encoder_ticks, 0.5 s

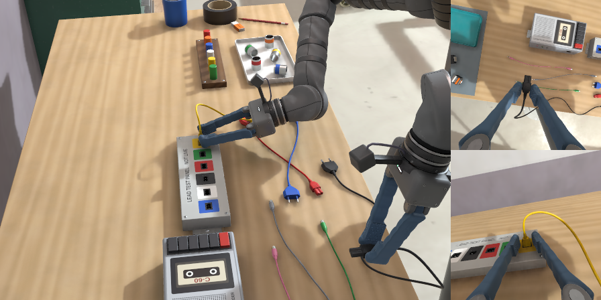R joints 70 64 -113 122 -3 -82 -42, 579 -330 53, 96 -10 -26, -11 -99 0, 28. L joints 100 68 -80 133 129 -114 96, 430 275 236, 29 -3 -96, -11 -99 0, 18. Camera 751 861 883, -15 -80 -59, -98 21 -4
2839,2781,768,3437,2019,1119,1570,28,3190,2820,1134,3559,3514,755,3145,18

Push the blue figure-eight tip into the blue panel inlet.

2946,2909,733,3546,2088,1327,1357,32,3191,2820,1134,3560,3514,754,3145,0
